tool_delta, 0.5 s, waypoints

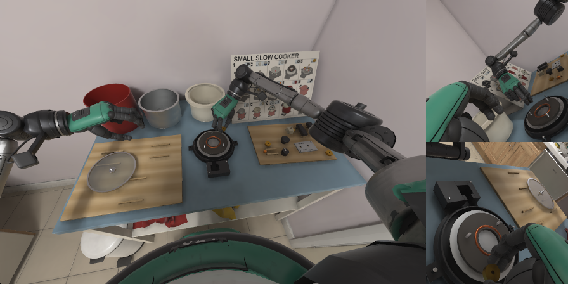R 47 446 430, -1 100 0, -78 0 -63, 18, tips 15 29 124, 24 62 125, 6 62 125, -10 42 56, -22 42 51. L -236 316 290, 51 81 28, -72 58 -38, 46, tips 15 -16 125, 24 -77 125, 6 -77 125, -10 -40 66, -21 -39 60. Base. Head -9 48. Camera 513, 1 79 62, 100 -1 0

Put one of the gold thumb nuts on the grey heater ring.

R473540494500499477485t502510497i499495498m500496498r500500500l501499500 L500500500500500500501t500501500i500501500m500501500r500500500l500500500 B500500500 E502500
